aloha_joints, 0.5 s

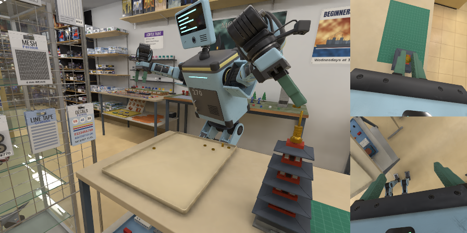R joints 132 60 -76 119 -79 104 -119, 438 -278 314, 17 0 -98, 0 -100 -1, 110. L joints 145 52 -120 44 67 -100 -89, 521 711 330, -21 60 -77, 95 32 -1, 14. Torso joints 402. Base. Camera 976 865 386, -58 -78 -25, -81 59 3
[2.523, 0.903, -2.089, 0.759, 1.171, -1.749, -1.557, 0.12, 2.301, 1.040, -1.333, 2.078, -1.377, 1.816, -2.069, 1.00, 0.402, 0.000, 0.000, 0.000]

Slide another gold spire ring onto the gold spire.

[2.515, 0.916, -2.086, 0.744, 1.162, -1.730, -1.576, 0.00, 2.301, 1.040, -1.333, 2.078, -1.377, 1.816, -2.069, 1.00, 0.402, 0.000, 0.000, 0.000]
